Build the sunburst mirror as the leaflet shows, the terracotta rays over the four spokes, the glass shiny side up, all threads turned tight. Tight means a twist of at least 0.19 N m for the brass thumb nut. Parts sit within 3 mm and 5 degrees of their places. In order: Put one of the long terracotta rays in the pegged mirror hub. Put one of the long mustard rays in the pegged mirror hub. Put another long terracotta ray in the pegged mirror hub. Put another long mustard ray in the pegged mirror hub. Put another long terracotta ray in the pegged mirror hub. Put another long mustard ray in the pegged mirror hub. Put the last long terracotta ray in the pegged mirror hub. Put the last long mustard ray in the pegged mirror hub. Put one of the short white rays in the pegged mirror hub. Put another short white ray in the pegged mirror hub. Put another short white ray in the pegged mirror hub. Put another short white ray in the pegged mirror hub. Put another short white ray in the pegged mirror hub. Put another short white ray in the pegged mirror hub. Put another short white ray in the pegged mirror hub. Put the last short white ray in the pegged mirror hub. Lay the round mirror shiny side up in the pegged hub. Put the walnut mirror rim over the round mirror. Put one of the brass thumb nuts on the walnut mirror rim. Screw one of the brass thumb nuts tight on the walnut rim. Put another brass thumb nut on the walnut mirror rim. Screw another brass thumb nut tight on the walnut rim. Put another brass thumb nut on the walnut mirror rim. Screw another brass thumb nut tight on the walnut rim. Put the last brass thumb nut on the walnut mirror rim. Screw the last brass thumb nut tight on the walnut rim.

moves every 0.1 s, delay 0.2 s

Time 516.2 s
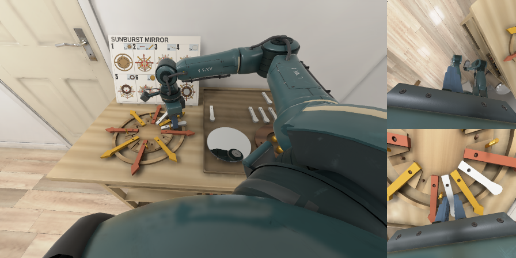C546 R480595349501600500466500594013e554530348 L404556255500600500581500559000e379513185 E463546

hold
hold
hold
hold
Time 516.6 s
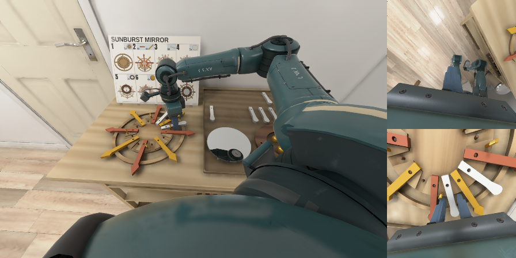C546 R480595349501600500466500594028e554530348 L404556255500600500581500559000e379513185 E463546

R500496500
R500490500
R503481501500503500500
R508471504500509500500
R516472508500520500500
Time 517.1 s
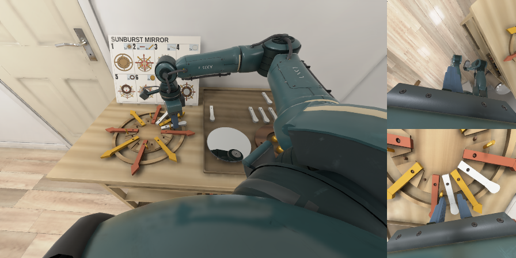C546 R480593349501600500466500594028e554529347 L404556255500600500581500559000e379513185 E463546

R525483512500532500500e524492493
R529493514500539500500
R528498514500541500500
R526500513500542500500
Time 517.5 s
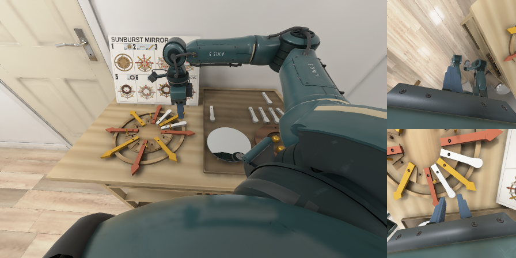C546 R488583353500600500503500600028e562526345 L404556255500600500581500559000e379513185 E463546

R524501512500542500500
R524502512500542500500
R524503512500542500500
R525504513500541500500
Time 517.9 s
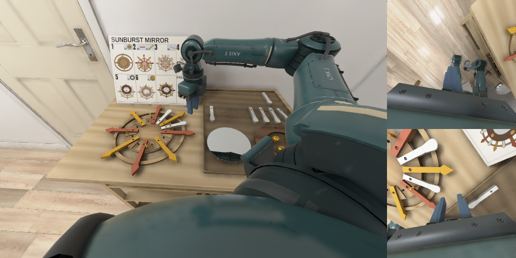C546 R500583359500600500562500579028e572528342 L404556255500600500581500559000e379513185 E463546

R526506514500541500500e519503490
R526509513500539500500
R525510513500534500500
R522511511500524499500
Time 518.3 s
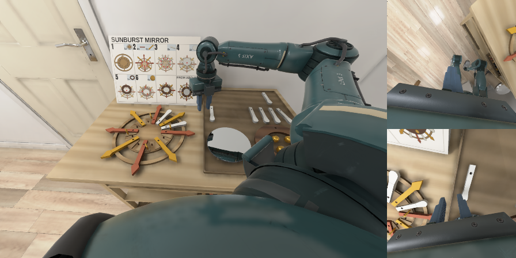C546 R511585364500600500596500527028e581530338 L404556255500600500581500559000e379513185 E463546

R517511508500513499500
R511508505500506500500
R506505504
hold
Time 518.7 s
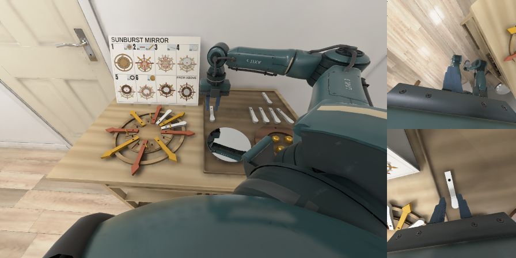C546 R520590369500600500600500496028e586533335 L404556255500600500581500559000e379513185 E463546

hold
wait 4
R500504500500499500500
R500509500
R499512499500499500500
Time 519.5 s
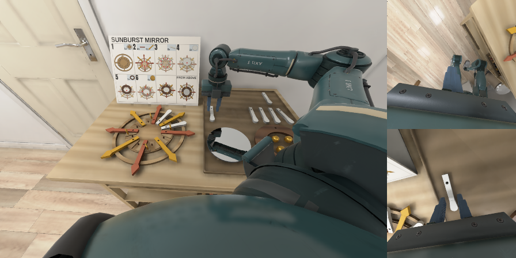C546 R521591369500600500600500495028e587534334 L404556255500600500581500559000e379513185 E463546

R499512499
R499509500
R499505500500500500472
hold
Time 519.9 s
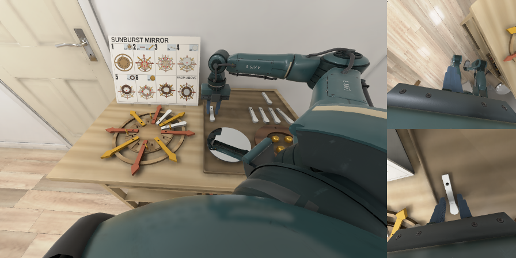C546 R520595369500600500600500496028e587535334 L404556255500600500581500559000e379513185 E463546

R500500500
hold
hold
hold
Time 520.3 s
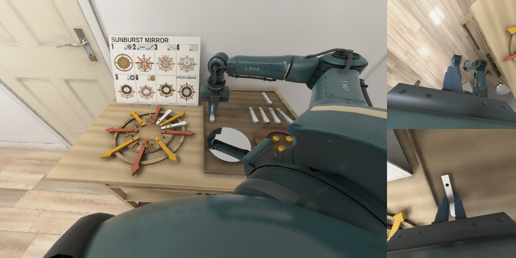C546 R520597369500600500600500496013e587535334 L404556255500600500581500559000e379513185 E463546

hold
R500494500
R498487499500499500500
R494477494500495500500
R488470488500490500500
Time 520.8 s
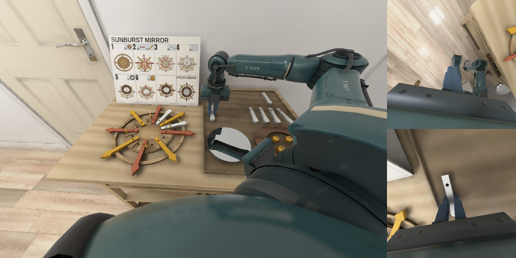C546 R520595369500600500600500497013e587535334 L404556255500600500581500559000e379513185 E463546

R476472476500479500500
R465481465500469499500e480485511
R461491462500464499500
R461497462499462500500
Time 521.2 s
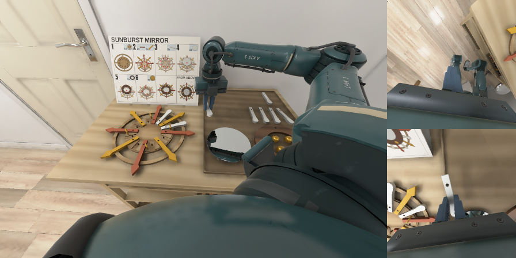C545 R512584361500600500598500521013e584532336 L404556255500600500581500559000e379513185 E463546

R461501462499461500500
R460501461500462500500
R461503462500468500500
R465506466499474501500e462491509
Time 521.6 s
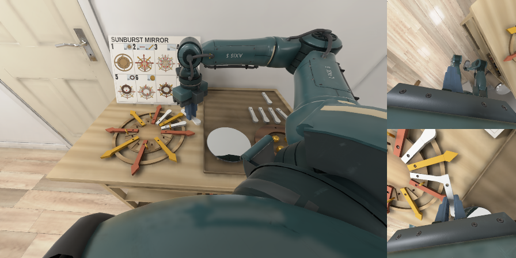C546 R495582344501600500570499571013e572526342 L404556255500600500581500559000e379513185 E463546

R473508474499484501500e470494506
R482507483500493501500
R490506491
R496504496500500500500
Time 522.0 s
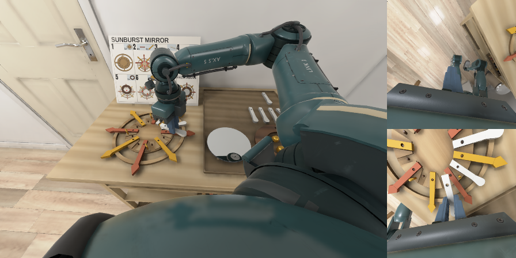C545 R481585331500600500543500590013e556523346 L404556255500600500581500559000e379513185 E463546

R499502499
hold
R500500500
hold
hold
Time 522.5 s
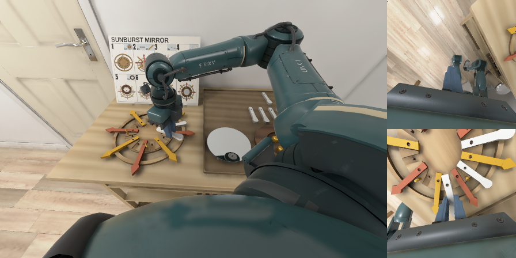C546 R479586329500600500542500591013e552524347 L404556255500600500581500559000e379513185 E463546

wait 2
R500505500
R500510500
R500515500
R499517500
R500514500
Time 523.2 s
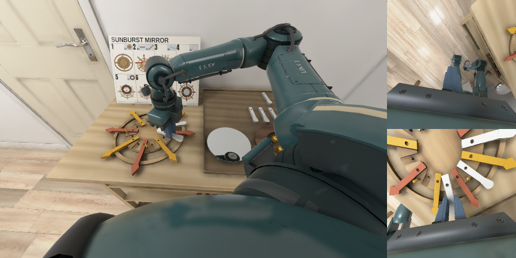C545 R479588329500600500542500591013e552525347 L404556255500600500581500559000e379513185 E463546

R500509500
R500506500
R500505500
R500503500
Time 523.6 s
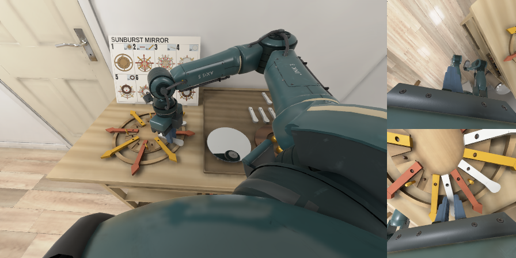C546 R479594329500600500542500591013e551527348 L404556255500600500581500559000e379513185 E463546

hold
hold
R500500500500500500515
hold
hold
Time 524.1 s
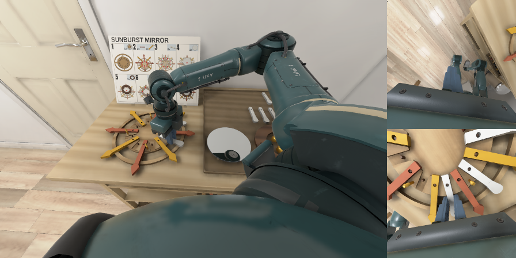C545 R479596329500600500542500591013e551528348 L404556255500600500581500559000e379513185 E463546

hold
hold
hold
R500497500
R500492500
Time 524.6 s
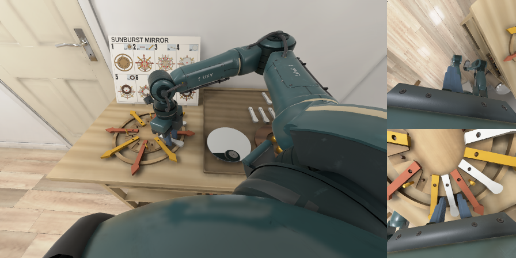C546 R479596329500600500542500591028e551528348 L404556255500600500581500559000e379513185 E463546

R502482501500501500500
R506471503500502500500
R520471509500506500500
R540482517500512500500e546498489
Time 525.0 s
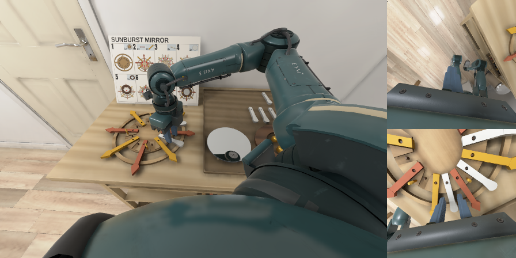C546 R480590329500600500543500590028e552526347 L404556255500600500581500559000e379513185 E463546

R553492522500517500500e559506483
R557498524500521500500e561512477
R558500525500524500500
R558500525499526499500
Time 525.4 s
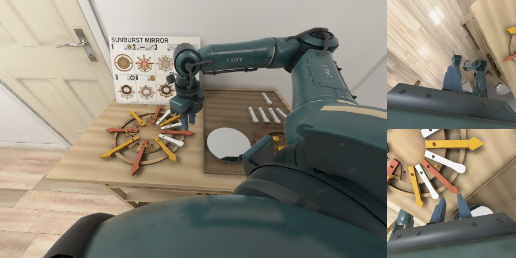C546 R498583337500600500561500580028e570526343 L404557255500600500581500559000e379513185 E463546

R559501525499527499500
R558501526500528499500
R558500526501528499500
R558501525500527500500
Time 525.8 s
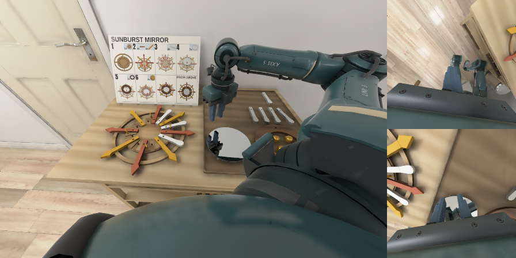C546 R523582348500600499587501550028e593534329 L404556255500600500581500559000e379513185 E463546

R558504525500525500500
R557508525500522499500
R551511523500517499500e511511480
R541514518500513499500e507510486
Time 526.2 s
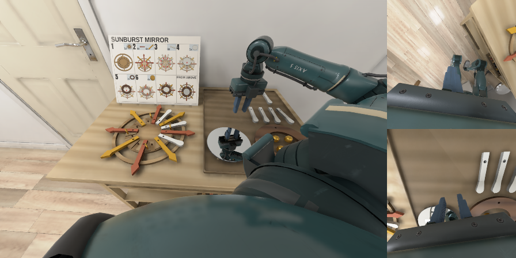C545 R549583359499600500599501513028e606542315 L404556255500600500581500559000e379513185 E463546

R529514513501508499500
R519511509501504499500
R511507505
R505505503
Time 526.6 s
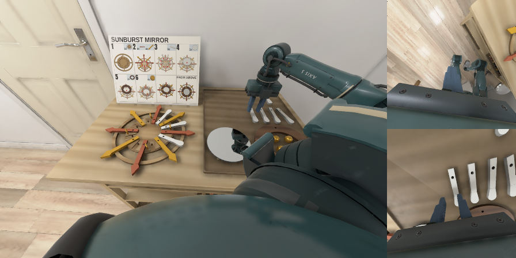C546 R565589366500600500600500496028e610547307 L404556255500600500581500559000e379513185 E463546

hold
hold
R500500500
hold
hold
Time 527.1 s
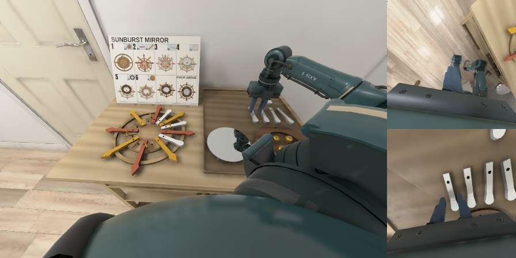C546 R567591367500600500600500495028e610547306 L404556255500600500581500559000e379513185 E463546

hold
R500504500
R500508500500499500500
R501511501
R501511501
R500508500
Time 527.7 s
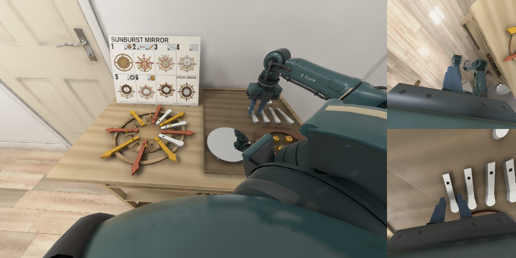C546 R567593367500600500600500496028e611547306 L404556255500600500581500559000e379513185 E463546

R500505500500499500472
hold
hold
hold
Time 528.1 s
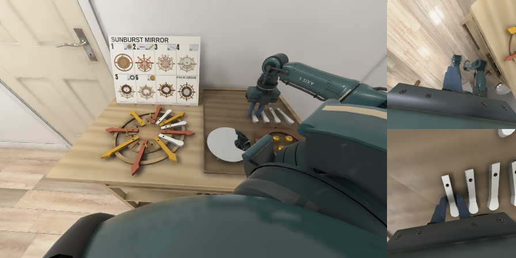C546 R567596367500600500600500497021e611547306 L404556255500600500581500559000e379513185 E463546

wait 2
R500499500
R499493499
R497485498
R490475495
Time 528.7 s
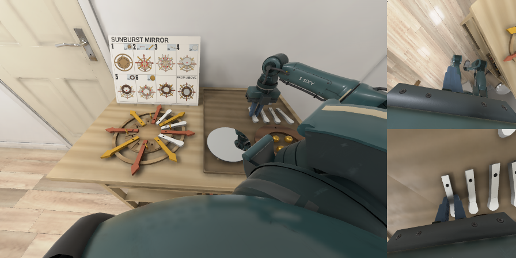C546 R567596367500600500600500497013e611547306 L404556255500600500581500559000e379513185 E463546

R480468490500498500500
R463473481500496500500
R447484474499495500500
R441494471499494500500
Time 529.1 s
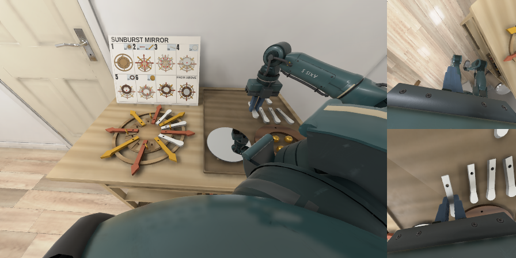C546 R563586365500600501600500498013e610546308 L404556255500600500581500559000e379513185 E463546

R439499470499493500500
R439500469500493501500
R438500469500492501500e468481535
R438501469499492501500e460476537
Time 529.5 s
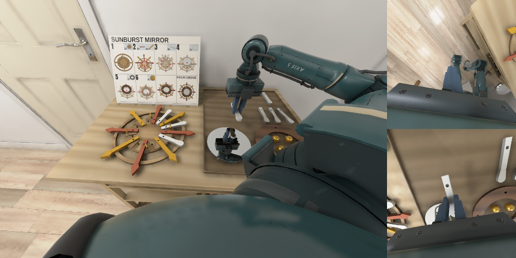C546 R538582353501600500600499507013e603540318 L404556255500600500581500559000e379513185 E463546

R438501470499492500500
R439500470500492500500
R438500469500492501500
R438500469499493501500e432478524
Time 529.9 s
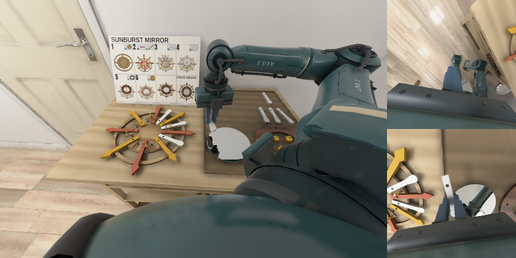C545 R511582339501600500598499519013e586530335 L404556255500600500581500559000e379513185 E463546

R438501470499494501500
R441503472500495501500
R446505474500496501500
R458507480500497501500
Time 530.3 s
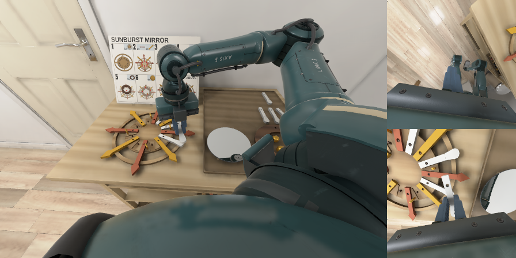C546 R485582326501600500595499530013e557521346 L404556255500600500581500559000e379513185 E463546

R471508486
R483507492
R492505497
hold
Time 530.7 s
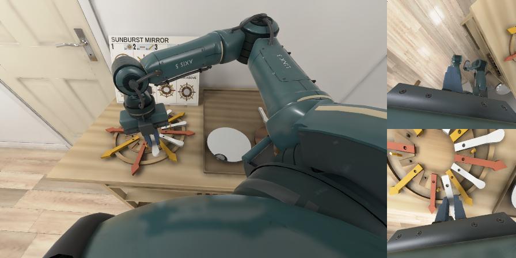C545 R466585316500600500594499534013e535520347 L404556255500600500581500559000e379513185 E463546

hold
hold
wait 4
R499505500
R499511501
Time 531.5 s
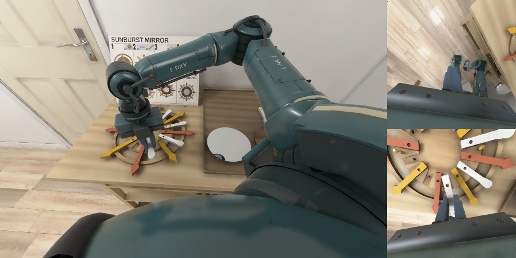C546 R464586316500600500594500534013e532521346 L404556255500600500581500559000e379513185 E463546

R499515501
R500517501
R500514500
R500509500
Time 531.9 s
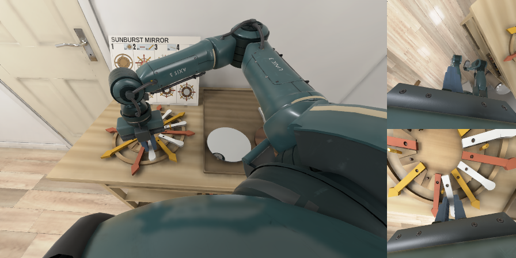C546 R464590316500600500594500534013e532523347 L404556255500600500581500559000e379513185 E463546

R500506500
R500506500
hold
hold
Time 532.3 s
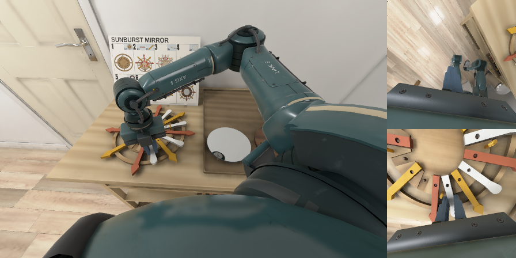C546 R464595316500600500594500534013e531525347 L404556255500600500581500559000e379513185 E463546

hold
R500500500500500500515
hold
hold
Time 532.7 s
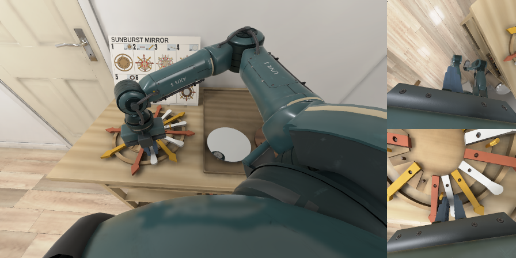C546 R464596316500600500594500534013e531526347 L404556255500600500581500559000e379513185 E463546

hold
R500496500e500495499
R500490500e502492499
R504481501e505489498
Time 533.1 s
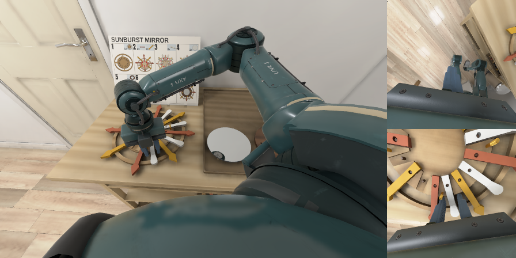C546 R464596316500600500594500534028e531526347 L404556255500600500581500559000e379513185 E463546

R510470503
R525471509
R545483516500501500500
R558494521
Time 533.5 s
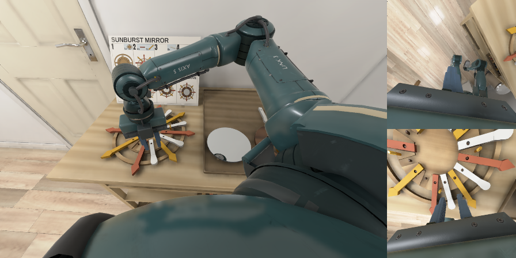C546 R467586317500600500594500534028e534521347 L404556255500600500581500559000e379513185 E463546

R562499522500501500500
R563500522500502499500
R563500523500502499500
R563501523500502499500
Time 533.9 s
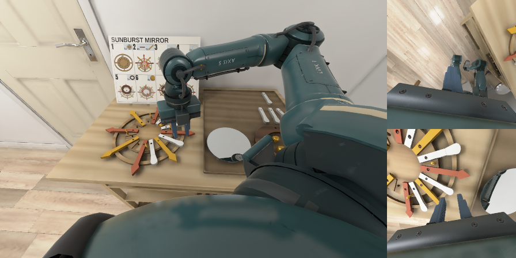C546 R492583326499600500595501532028e562523345 L404556255500600500581500559000e379513185 E463546

R563501522500502499500
R563500523500502499500
R563500523500502500500
R564501523500502500500e537528451
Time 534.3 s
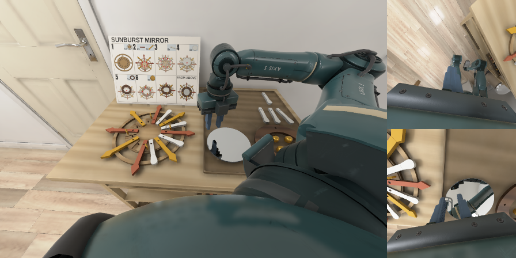C546 R520583336499600500596501529028e592534331 L404556255500600500581500559000e379513185 E463546

R564501523500503499500e529527455
R563501523
R563501523500502499500e517506464
R564501523500502499500e514493468
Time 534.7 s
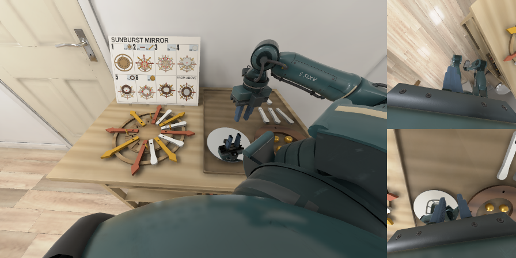C545 R547583346499600500597501526028e609546310 L404556255500600500581500559000e379513185 E463546

R564500523500502499500e512485472
R564501524501502499500e508486479
R563505524501502499500e504496487
R557510522
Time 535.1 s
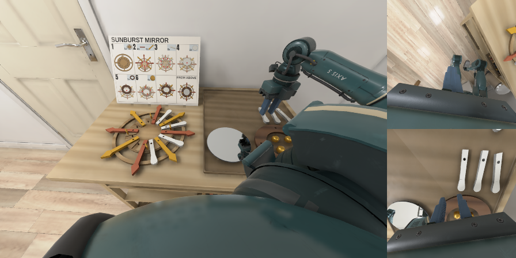C545 R575583355499600499597501523028e615545295 L404556255500600500581500559000e379513185 E463546

R548515518500501499500
R536515513
R523512509
R513508506
